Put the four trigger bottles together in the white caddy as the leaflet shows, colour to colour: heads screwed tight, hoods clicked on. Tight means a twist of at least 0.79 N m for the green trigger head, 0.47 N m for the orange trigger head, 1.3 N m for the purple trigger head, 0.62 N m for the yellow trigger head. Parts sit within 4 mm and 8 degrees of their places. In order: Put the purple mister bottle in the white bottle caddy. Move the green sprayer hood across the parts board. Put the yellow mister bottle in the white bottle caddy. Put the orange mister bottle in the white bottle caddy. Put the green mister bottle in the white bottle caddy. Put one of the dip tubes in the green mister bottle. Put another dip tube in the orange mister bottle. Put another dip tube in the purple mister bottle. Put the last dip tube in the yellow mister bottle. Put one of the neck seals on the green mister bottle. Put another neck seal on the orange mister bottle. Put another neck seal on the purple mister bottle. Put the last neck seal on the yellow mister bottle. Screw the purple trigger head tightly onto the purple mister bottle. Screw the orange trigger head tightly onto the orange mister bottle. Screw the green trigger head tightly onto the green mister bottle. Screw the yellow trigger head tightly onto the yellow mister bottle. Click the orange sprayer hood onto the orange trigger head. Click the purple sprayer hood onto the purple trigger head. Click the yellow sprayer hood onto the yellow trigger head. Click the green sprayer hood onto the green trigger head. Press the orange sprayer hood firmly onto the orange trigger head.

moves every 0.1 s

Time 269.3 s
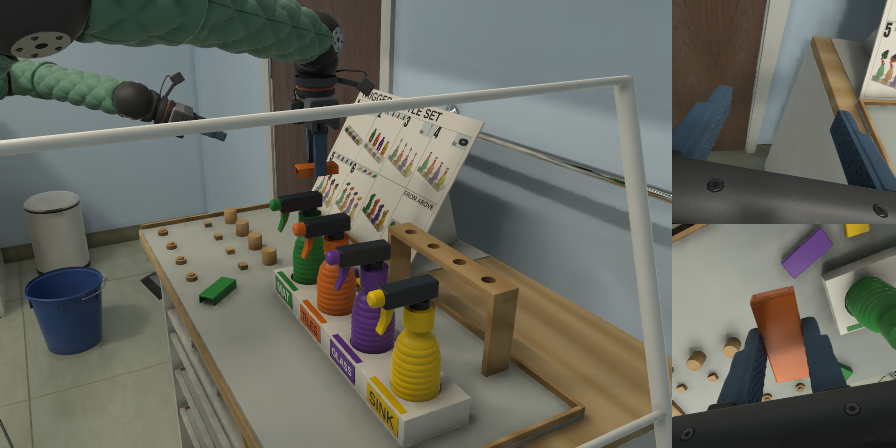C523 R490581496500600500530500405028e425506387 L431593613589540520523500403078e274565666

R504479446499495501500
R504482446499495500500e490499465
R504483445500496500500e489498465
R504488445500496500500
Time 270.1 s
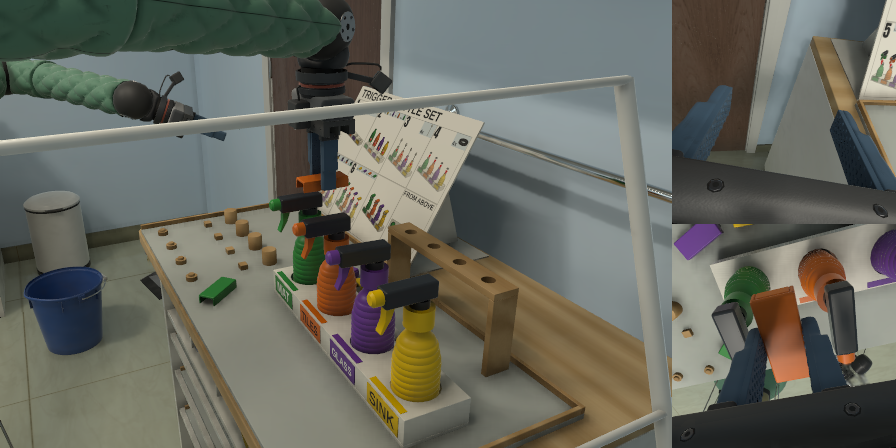C523 R493576457500600499543499410028e416507357 L431593613589540521523500403078e273564666

hold
hold
R498498498
hold
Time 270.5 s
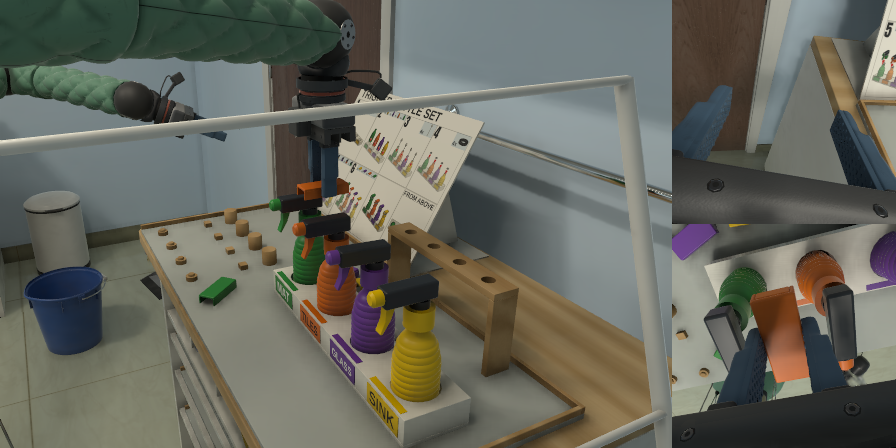C523 R493577457500600499543499410028e416508356 L431594613589540520523499403078e273564666

hold
R501500490
R502501482
R503502476501500500500e498506490
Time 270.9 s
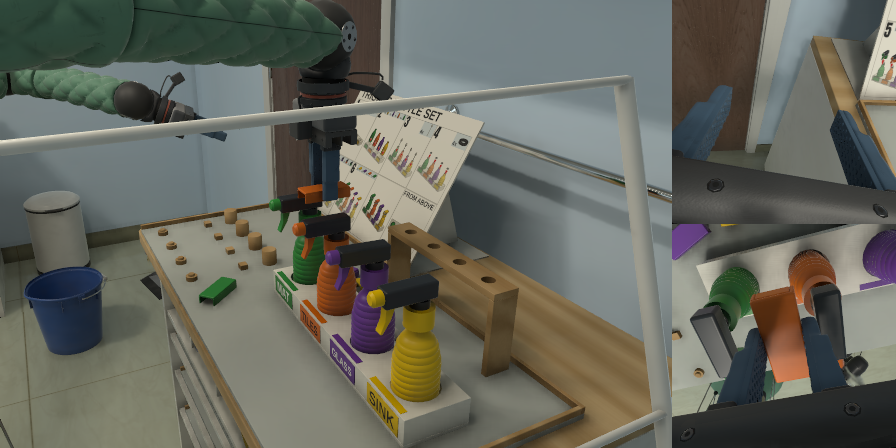C523 R494578453500600499543499410028e415509354 L431594613589540520523499403078e274564666

R503502476e498505492
R502503478
R501505484
R501504491
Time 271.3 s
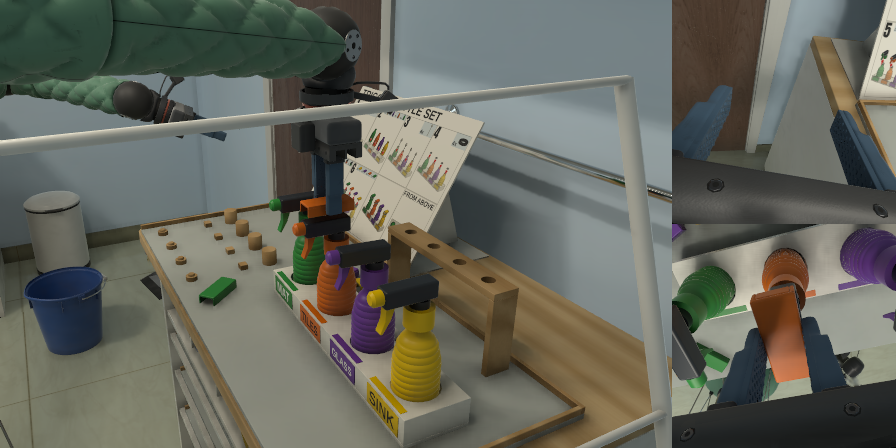C523 R495580445500600500543500410028e413510349 L431593613589540520523500403078e273565666

hold
hold
hold
hold
R499501498
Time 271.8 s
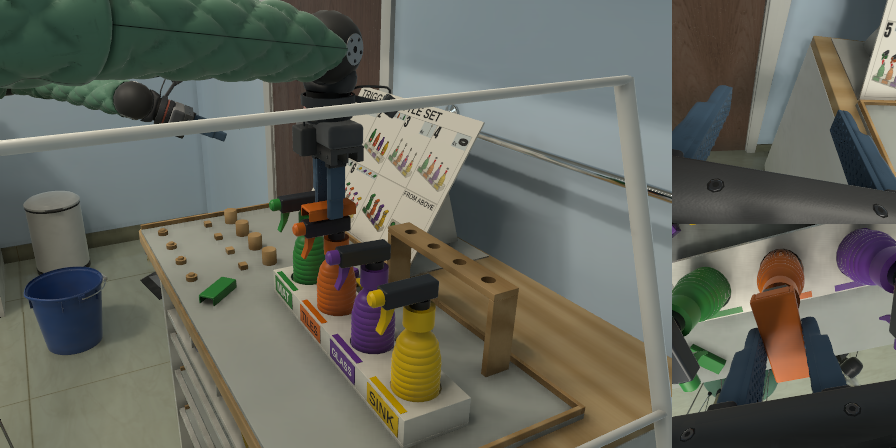C523 R495580444500600500543500410028e413511348 L431593613589540520523499403078e273565666

R499503499
R499505499
R498505499
R498504499
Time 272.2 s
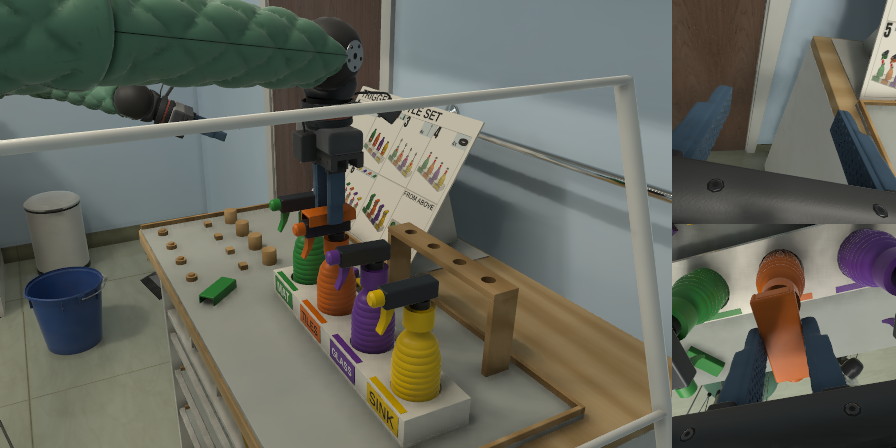C523 R495583444500600500543500410028e413511348 L431593613589540520523499403078e273565666

R499504499
R499504499
R499505499
R499505499
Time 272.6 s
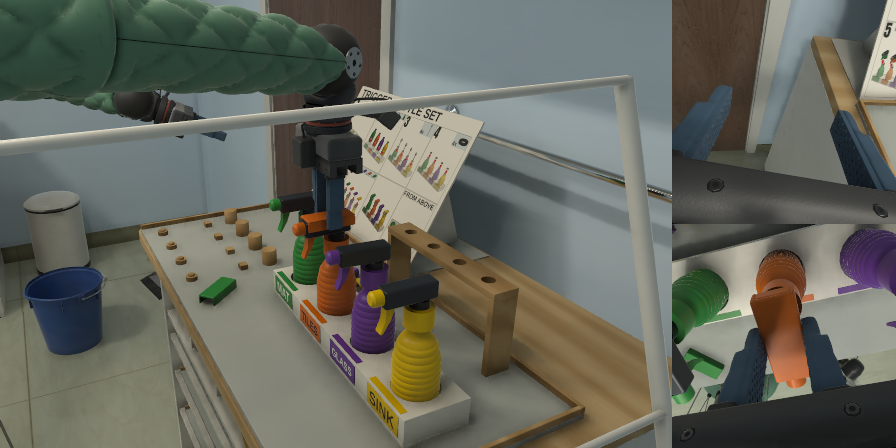C523 R495584444500600500543500410028e413512348 L431593613589540520523499403078e273565666

R499499499
hold
hold
hold
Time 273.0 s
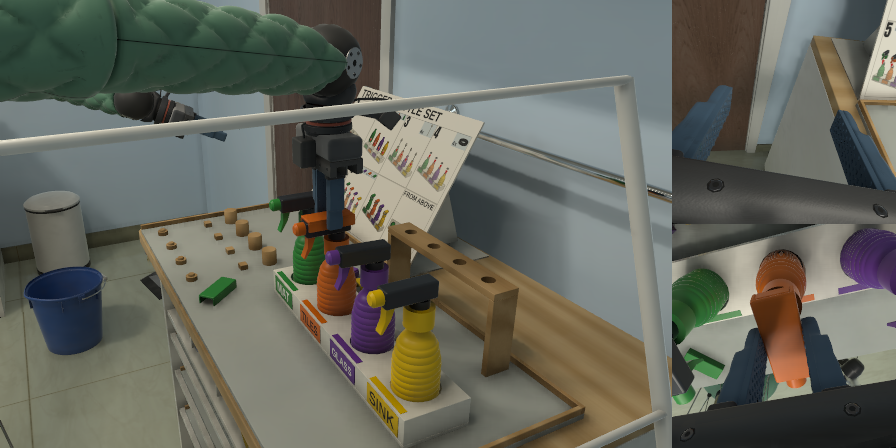C523 R495584444500600500543500410028e414512348 L431594613589540520523500403078e274565666

R499499498
hold
hold
R499499499500500500518
hold
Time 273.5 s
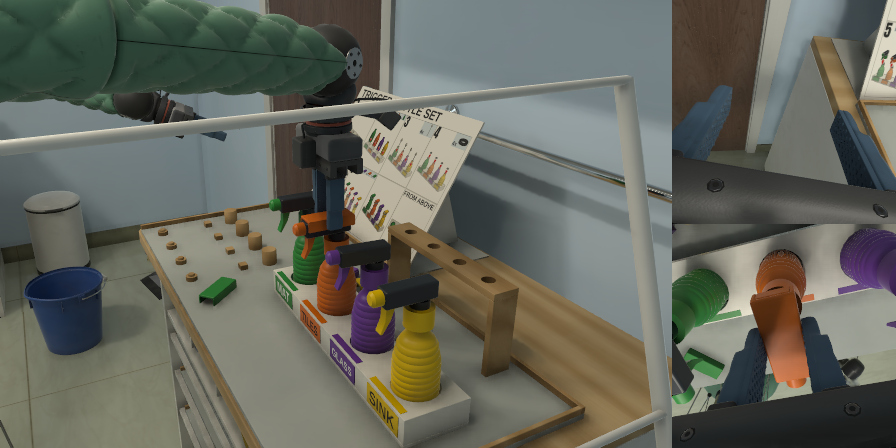C523 R495584444500600500543500410028e413513348 L431593613589540520523499403078e273565666

hold
hold
R499497499500501500500
R499489501500504500500
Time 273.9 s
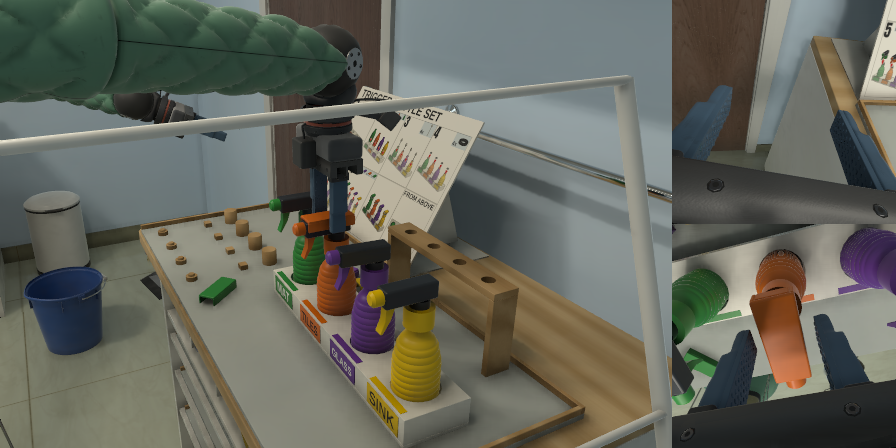C523 R495584444500600500543500409046e413512348 L431593613589540520523499403078e273565666

R499480505501509499500
R499480521501515497500
R498486539501520496500
R497493551501519497500e515487544
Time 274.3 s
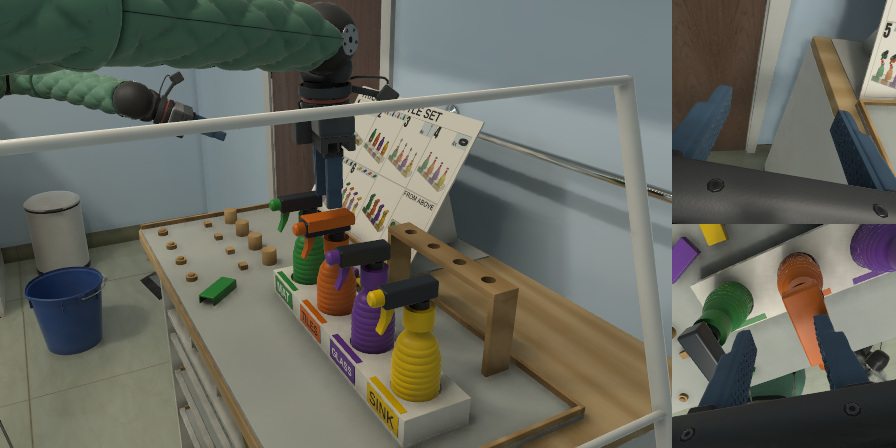C523 R495578453503600501524500403046e415508354 L431593613589540521523500403078e273565666

R497496552501516497500e515488547
R498498552500516497500e514491548
R497500551500519497500e514493550
R497506550501522496500e513493553
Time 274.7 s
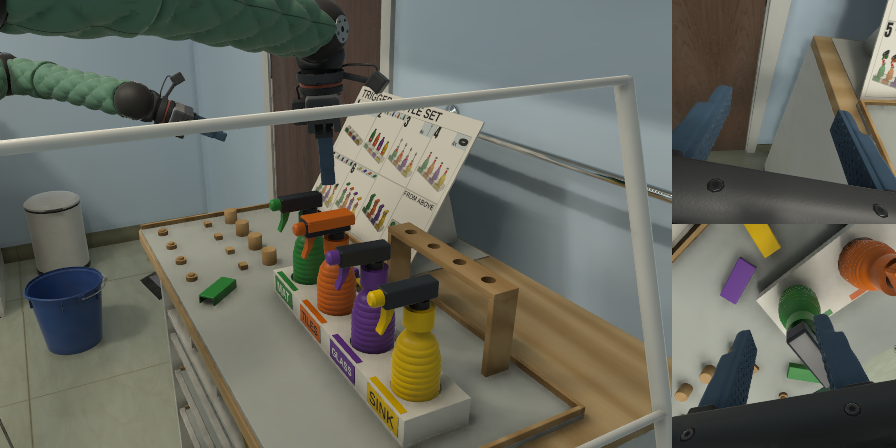C523 R495577476507600499498499400046e419502372 L431594613589540520523499403078e274564666

R497513547500524495500
R497524540499525495500
R498535532499526495500
R499544520499525496500
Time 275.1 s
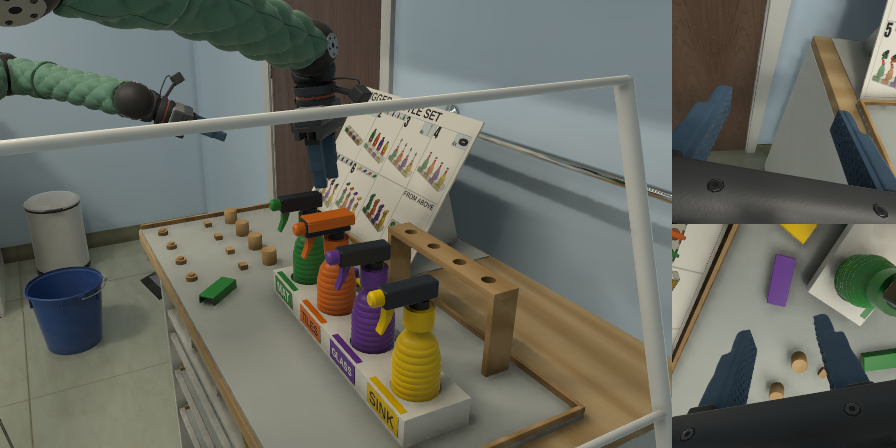C523 R494588493512599494462499407046e423500391 L431594613589540520523499403078e274564666

R499549509499523496500
R499550501499521496500
R499549498498519497500
R499539498499514498500e515530514
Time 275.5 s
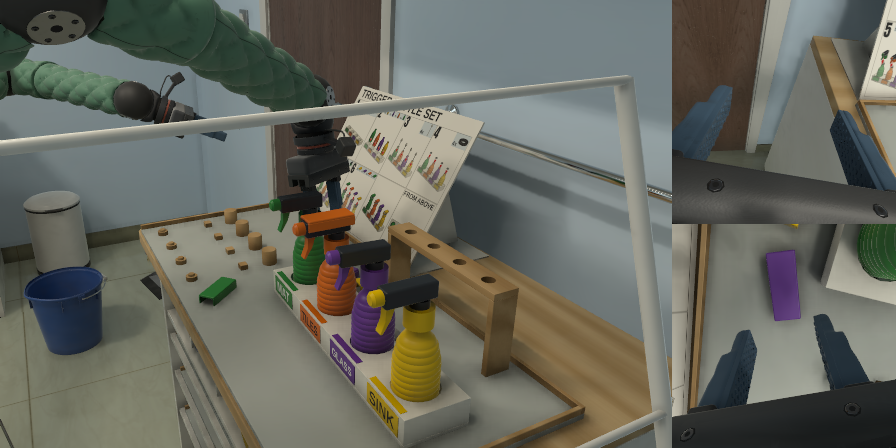C523 R494609496514598487435500424046e427505401 L431593613589540520523500403078e274564666

R500530497499508499500e514531507
R500516497500503499500e509520505
R500505498500501499500
hold
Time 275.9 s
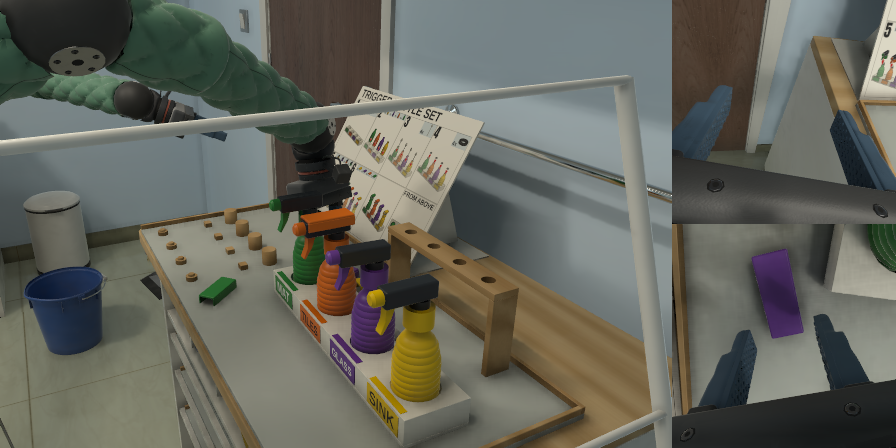C523 R495618496514598486429500429046e430512402 L431593613589540520523500403078e274564666

hold
R500507497
R502516496
R503519495
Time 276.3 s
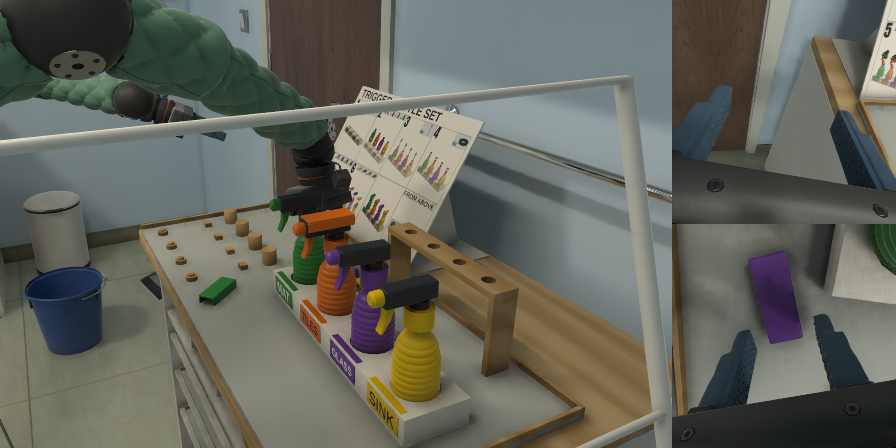C523 R495621495515598485429500429046e431514402 L431593613589540520523499403078e274565666

R502516496
R501508498
hold
R499498499
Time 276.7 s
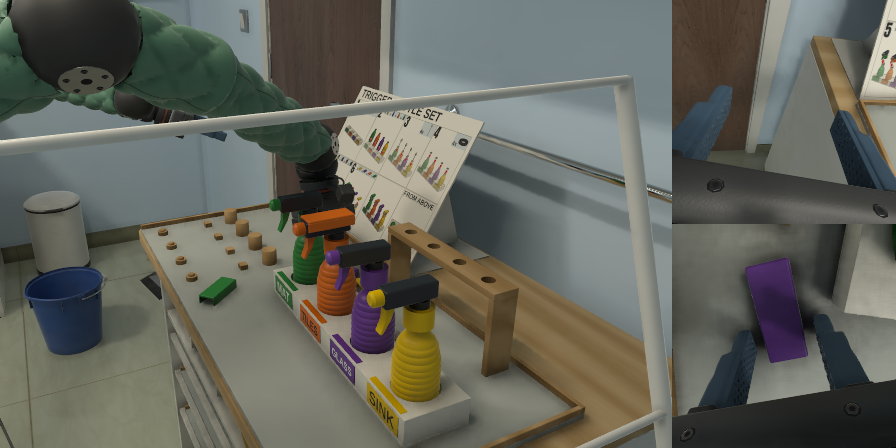C523 R496626494514598486429500429046e432516402 L431593613589540520523500403078e273564666

hold
R499499499500501500460
R499499499500501500460
R499498499500500500460
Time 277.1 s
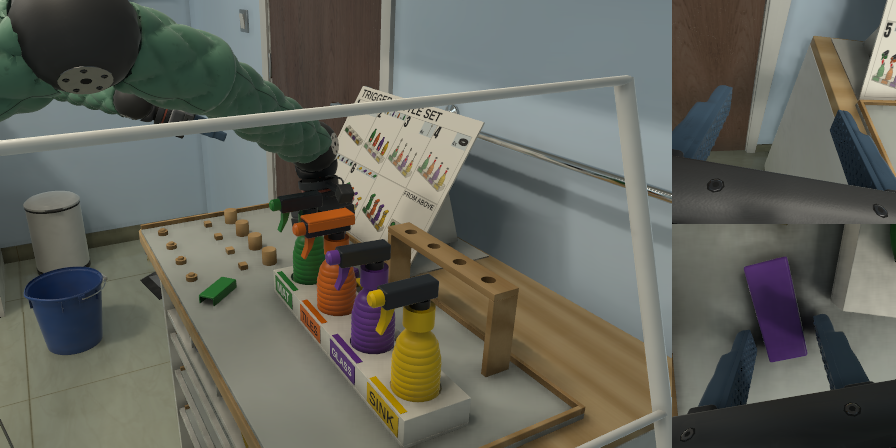C523 R496626494514598485429500430038e432516402 L431593613589540520523499403078e274565666

R499498499500500500462
hold
hold
R498497499
R494490504500499500500
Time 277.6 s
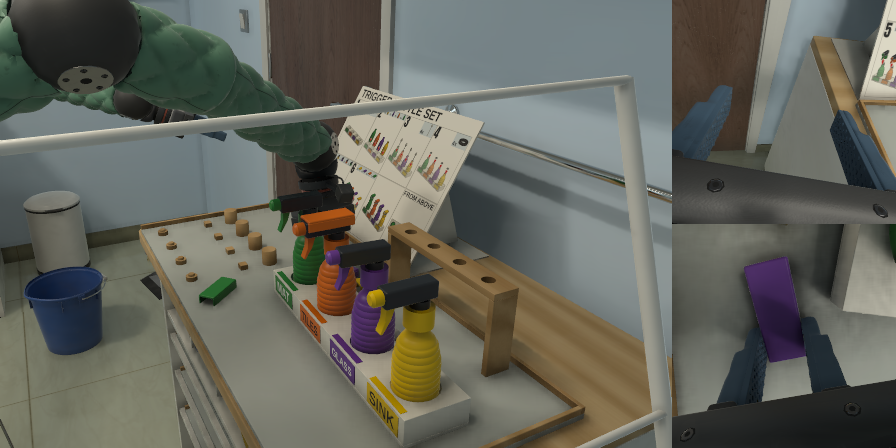C523 R496626494514598485429500430028e432516402 L431593613589540520523499403078e274565666

R490479508500497500500
R492463507500492500500
R497450502500487500500
R499444499500485500500
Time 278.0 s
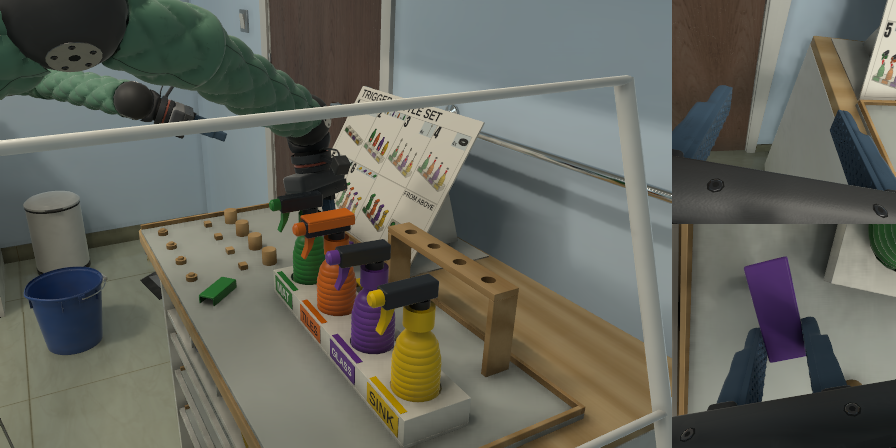C523 R493612497516598487437500422028e429510400 L431593613589540520523499403078e274564666

R500443498500484500500e491483492
R500444494500483500500e491484490
R501446488500482500500e491487484
R503451478500481500500e492492475
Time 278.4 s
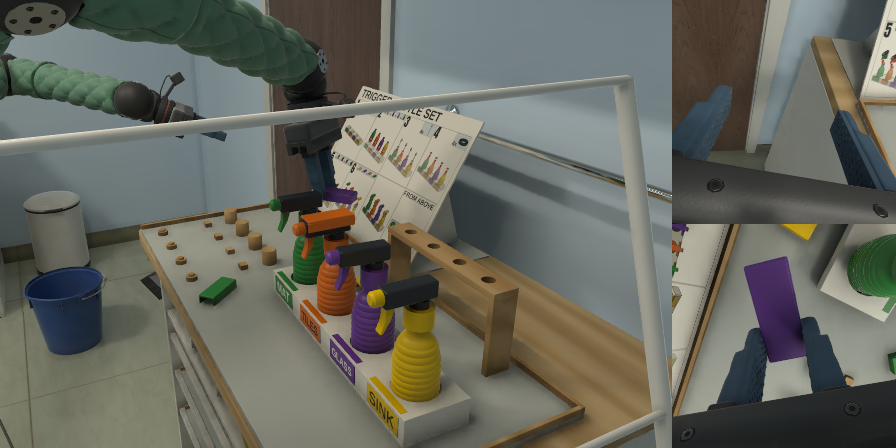C523 R494589495519598491458500409028e424501392 L431594613589540520523499403078e274565666

R504460469500480500500e493497469
R506470458500480501500e493502462
R506480450500481501500e493507457
R506488447500483500500e492511455
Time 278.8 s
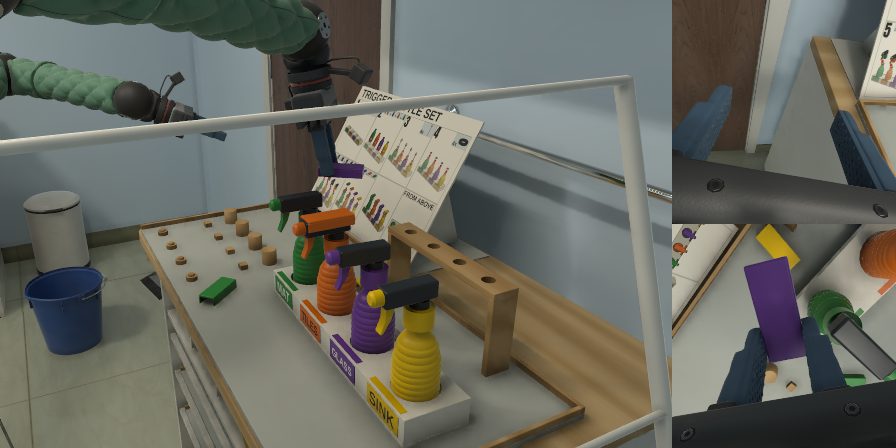C523 R496577479520598497486499401028e419500374 L431593613589540520522500403078e274565666

R506492445500483500500e491513456
R507494444500483500500e490514456
R507493445500484500500e490515459
R506494444500486500500e488516460
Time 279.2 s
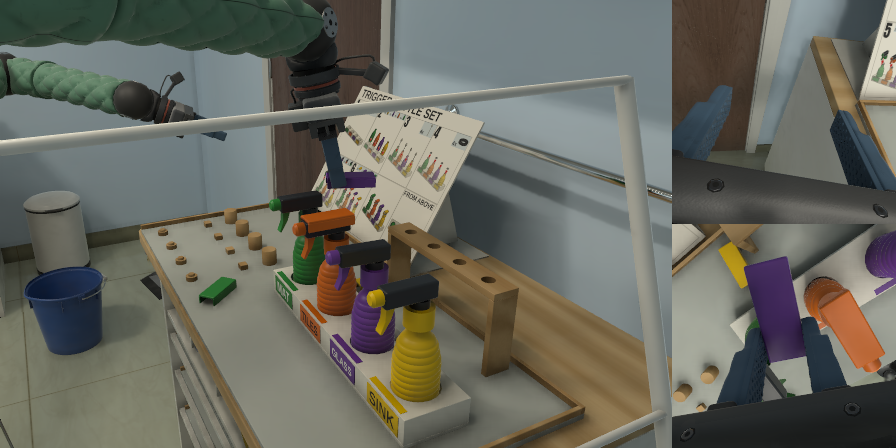C523 R499574456521598502510500401028e412504353 L431593613589540520523499403078e273564666

R506496444500487500500e488517463
R506497445500486500500e488517466
R506500448500485500500e489518469
R504507464500486500500
